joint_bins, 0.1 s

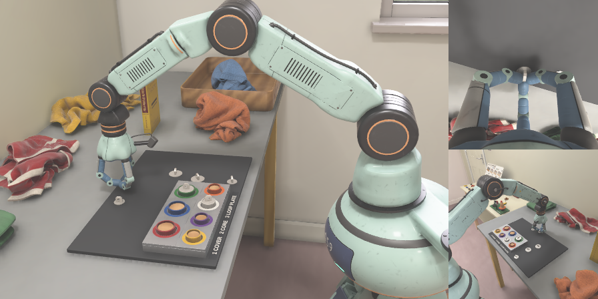R joints 25 45 72 4 56 -85, 545 -260 22, 0 0 -100, 53 85 0, 1, tips 0 -9 133, 8 7 133, -5 3 131. Torso joints 279. Base. Camera 484 840 633, -17 -88 -44, -98 20 -3

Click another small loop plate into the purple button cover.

127 121 135 128 128 139 0 128 128 128 128 128 128 128 128 128 128 128 128 128
